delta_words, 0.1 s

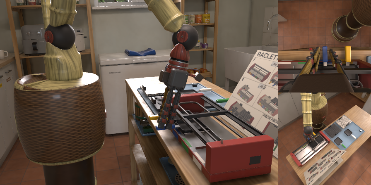R 68 335 816, -26 96 -7, -21 1 98, 36. Camera 408, -1 28 96, 100 4 0

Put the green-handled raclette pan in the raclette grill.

R right 2 up 62 away 1 ccw 7
